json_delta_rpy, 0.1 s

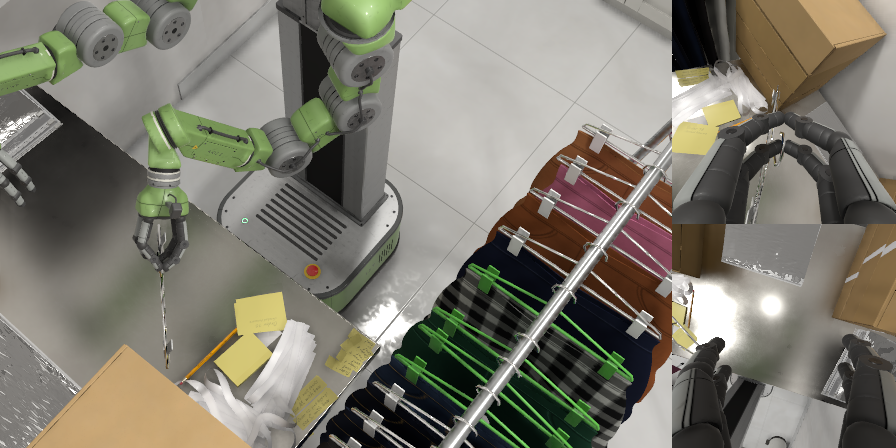R 671 -214 353, 9 12 -99, 30 -95 -9, 126, tips 18 -74 147, 18 74 147, -18 74 147, -18 -74 147. L 578 128 311, 62 38 -68, 75 -55 37, 0, tips 18 7 146, 18 -6 146, -18 -6 146, -18 6 145. Camera 944 830 1905, -36 -28 -89, -63 78 1

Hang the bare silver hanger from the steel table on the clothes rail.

{"left": {"position": {"x": 3.5, "y": 15.3, "z": 8.7}, "rotation": {"roll": 2.8, "pitch": 2.8, "yaw": 0.0}}}
